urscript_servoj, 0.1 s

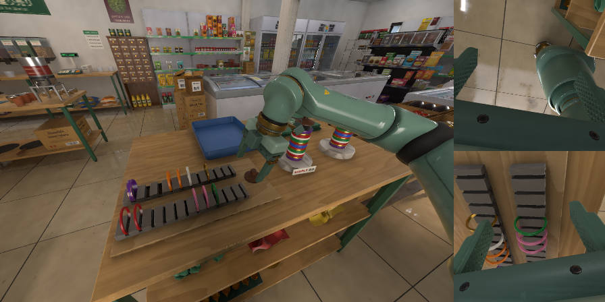R joints 109 55 -75 114 -117 108 106, 512 -204 148, 17 22 -96, -97 -16 -21, 87. L joints 168 68 -129 109 164 -130 84, 433 378 230, -1 0 -100, 0 -100 0, 110. Torso joints 190. Base. Head -20 34. Camera 218 -30 421, 78 -28 -56, -34 -94 0
servoj([1.9078, 0.9523, -1.3113, 1.9954, -2.0486, 1.8913, 1.8496]) # right
rq_move(54) # right
servoj([2.9343, 1.1900, -2.2439, 1.9065, 2.8540, -2.2708, 1.4618]) # left
rq_move(0) # left
set_torso([0.190])
set_base([0.000, 0.000, 0.0000])
set_head([-0.3434, 0.5909])

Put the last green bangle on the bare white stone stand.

servoj([1.8158, 0.8376, -1.2296, 1.9457, -1.9885, 1.8052, 2.0236]) # right
servoj([2.9356, 1.1909, -2.2440, 1.9071, 2.8550, -2.2714, 1.4624]) # left
set_base([0.000, 0.000, 0.0001])
